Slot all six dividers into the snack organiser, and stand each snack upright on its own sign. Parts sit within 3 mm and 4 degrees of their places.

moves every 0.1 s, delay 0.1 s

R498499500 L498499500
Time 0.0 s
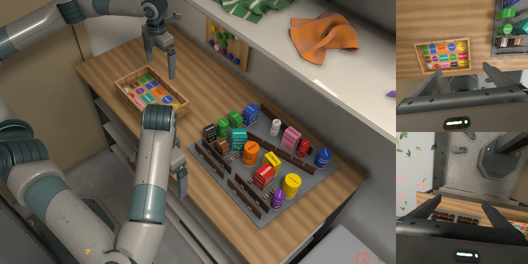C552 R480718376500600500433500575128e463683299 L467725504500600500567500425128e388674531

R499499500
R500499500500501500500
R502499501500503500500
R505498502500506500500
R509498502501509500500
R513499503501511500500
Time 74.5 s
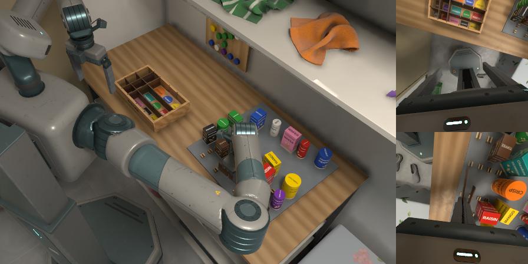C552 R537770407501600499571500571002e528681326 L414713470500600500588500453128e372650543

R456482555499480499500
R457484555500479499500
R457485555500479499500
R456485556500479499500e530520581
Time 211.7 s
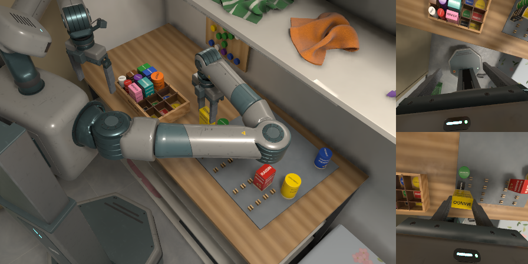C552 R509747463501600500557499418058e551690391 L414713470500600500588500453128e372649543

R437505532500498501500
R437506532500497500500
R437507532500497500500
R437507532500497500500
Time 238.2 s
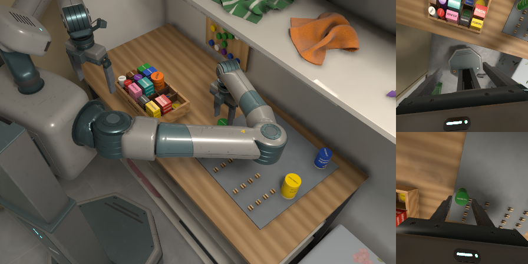C552 R529769475500600500567500426061e551697392 L414713470500600500588500453128e373649543

hold
R498498500
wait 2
R498508500
R499518500
R499525500
R499524500
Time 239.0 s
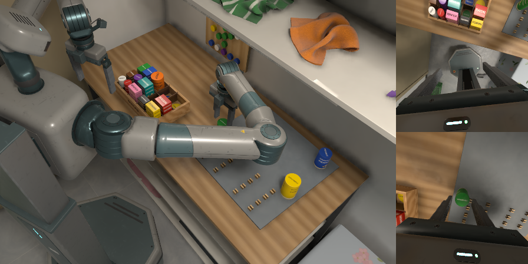C552 R529772475500600500567500426061e551697393 L414713470500600500588500453128e373649543

R499515500
hold
hold
hold
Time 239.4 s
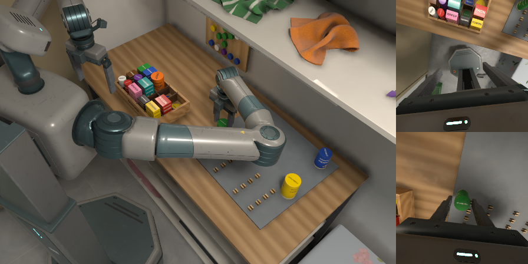C552 R529777475500600500567500426061e550700393 L414713470500600500588500453128e373649543

R499499499500500499482
hold
hold
hold
R499492500
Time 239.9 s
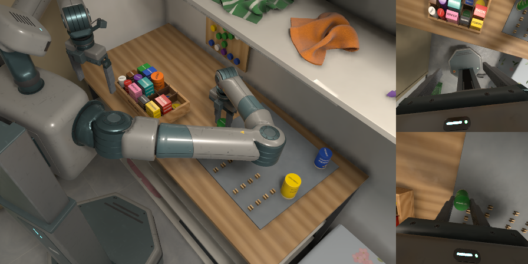C552 R529777475500600500567500426046e550700393 L414713470500600500588500453128e373649543

R499478500500500500496
R493465503500499500500
R483459508500496500500
R469461515499492500500
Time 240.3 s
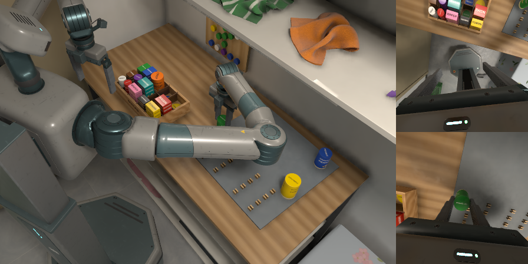C552 R529772475500600500567500426046e551698393 L414713470500600500588500453128e373649543

R455466521499488500500
R447470527500485500500
R442473528500484500500
R442473529500484500500
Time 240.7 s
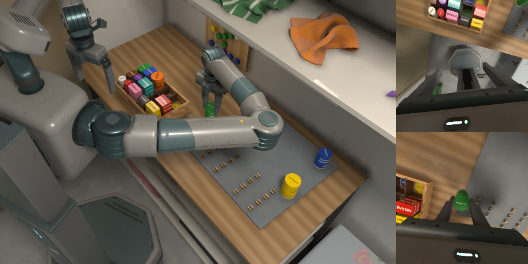C552 R517760482500600500575500434046e550696404 L414713470500600500588500453128e373649543

R441473529500484500500e487489560
R442473529500484500500
R441474529500484501500
R441476529500484501500
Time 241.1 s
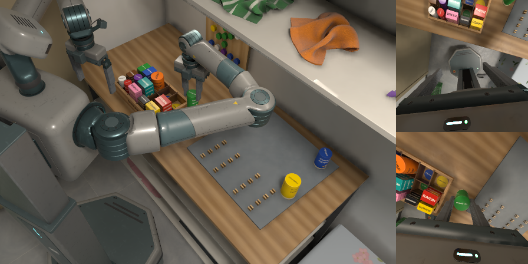C552 R496751493501600500587499451046e547693424 L414713470500600500588500453128e373649543

R440482529500483500500
R439488530500483500500
R439495530500483500500
R442498529500484500500
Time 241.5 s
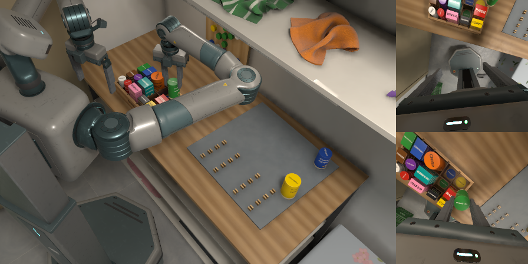C552 R476745504501600500595499469046e538690444 L414713470500600500588500453128e372649543

R447501526501486500500
R456501521501488500500
R466500516501491501500
R477500510500494501500
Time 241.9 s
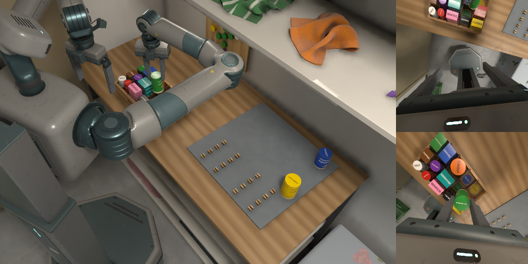C552 R459746513501600500599499485046e527690461 L413713470500600500588500453128e372649543

R487499505
R495499502500498500500
hold
hold
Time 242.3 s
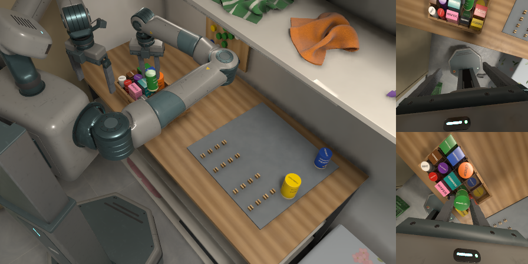C552 R455746515500600500599500489046e522690466 L413713470500600500588500453128e372649543

R499499499
hold
hold
hold
R500500498
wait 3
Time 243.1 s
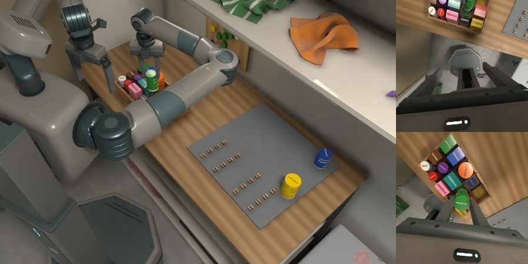C552 R455746515500600500599500490046e523690466 L413713470500600500588500453128e372649543

hold
R500508498e502503498
R500519498
R500532498
R500539499
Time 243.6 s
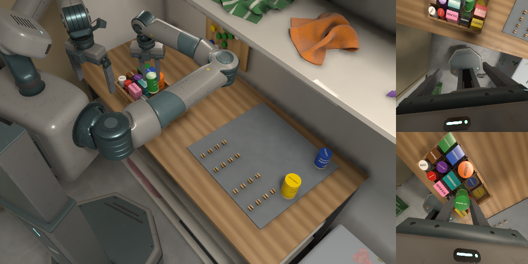C552 R455750515500600500599500490046e523691466 L413713470500600500588500453128e372649543

R500543499
R499544499
R499541499
R499538499
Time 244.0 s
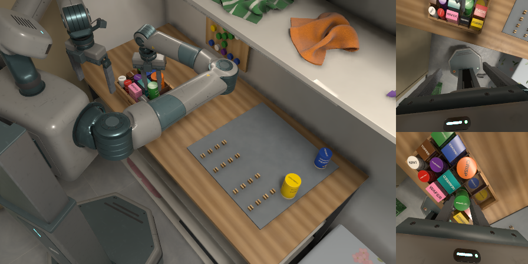C552 R455764514500600499599500490046e523699465 L414713470500600500588500453128e372649543

R500529499
R500521499
R499511500
hold
